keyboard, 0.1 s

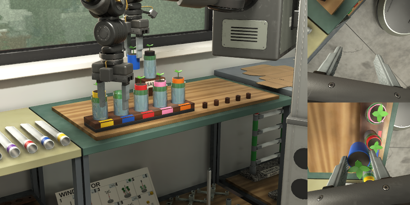R -73 281 1538, 0 100 0, 74 0 -67, 42. L -120 371 1232, 0 100 0, 92 0 -40, 64. Base. Camera 518, 0 29 96, 100 1 0

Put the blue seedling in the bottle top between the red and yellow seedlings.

R> a10 f7 s20 e2 x2
